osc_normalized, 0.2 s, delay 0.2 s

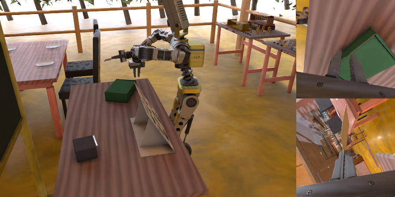R 622 -430 181, 97 -13 -20, -16 24 -96, 0. L 369 81 203, 5 -13 -99, 94 34 0, 19. Base. Camera 240 1868 906, 2 -89 -45, -100 -2 -2

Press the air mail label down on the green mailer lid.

[-0.034, 0.082, 0.000, 0.001, 0.001, 0.042, 1.00, 0.023, -0.020, 0.000, 0.000, 0.000, -0.028, 0.65, 0.000, 0.000, 0.000]
